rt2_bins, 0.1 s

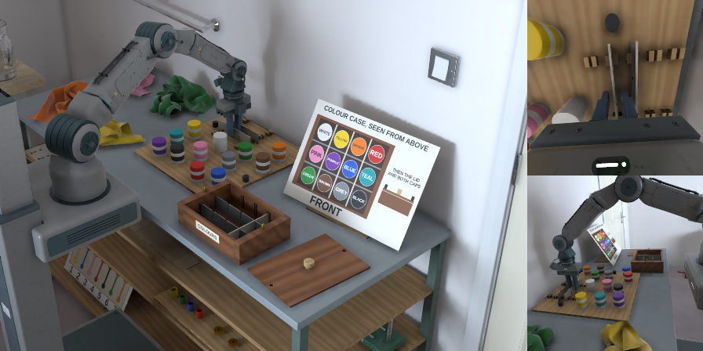R 693 118 820, -1 0 -100, 100 1 -1, 20. Base. Camera -776 -1735 2108, 56 64 -53, 76 -65 0

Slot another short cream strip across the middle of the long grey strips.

0 128 128 128 128 128 128 255 128 128 128
